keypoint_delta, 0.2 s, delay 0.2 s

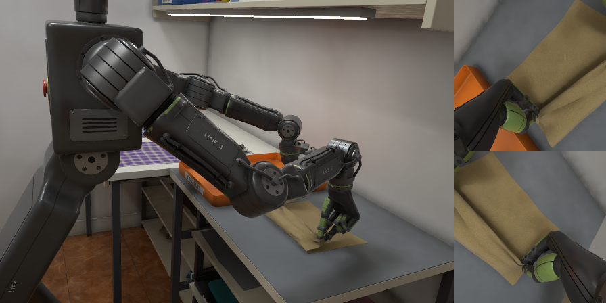R 281 485 877, -40 87 -28, 73 49 47, 0, tips 15 37 125, 24 47 125, 8 48 126, -10 43 56, -22 42 51. L 202 489 1094, -48 87 -12, -84 -50 -22, 0, tips 16 -40 122, 24 -44 123, 6 -41 123, -11 -43 56, -22 -42 51. Base. Camera 1318, 2 30 95, 100 -7 0

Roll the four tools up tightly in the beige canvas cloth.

R500502499502502501502501501t503521493i497492497m497490495r500500500l500500500 L499503500502501500502501500t503479491i495510495m498507495r500500500l501500500 B500500500
